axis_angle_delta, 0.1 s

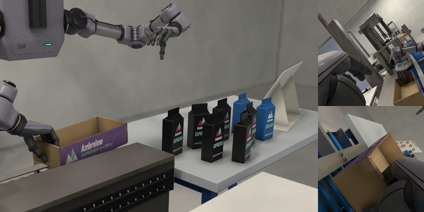R 537 -256 867, 28 24 -93, -20 96 19, 3, tips 14 36 124, 21 55 125, 5 54 124, -11 54 121, -30 54 109. L 451 331 1154, 15 -55 -82, -21 80 -57, 96, tips 15 12 123, 26 -106 124, 5 -106 125, -16 -106 122, -40 -102 103. Base. Camera 1641 -954 1354, -65 72 -24, 74 68 3

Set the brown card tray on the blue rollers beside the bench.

right position: -0.1 0.1 -2.2; rotation: -0.32 -0.87 -0.38 0.2; gripper: 0.0; thumb: 0.3 3.2 -1.5; index: -0.2 -2.1 -1.1; middle: 0.0 -1.3 -0.8; ring: 0.0 -0.3 -0.1; little: -0.1 -0.1 0.0
left position: 0.0 0.0 0.0; rotation: 0.84 0.18 -0.52 0.1; thumb: 0.0 0.0 0.0; index: 0.0 0.0 0.0; middle: 0.0 0.1 0.0; ring: 0.0 -0.1 0.0; little: 0.0 0.0 0.0
base: 0.0 0.0 0.0
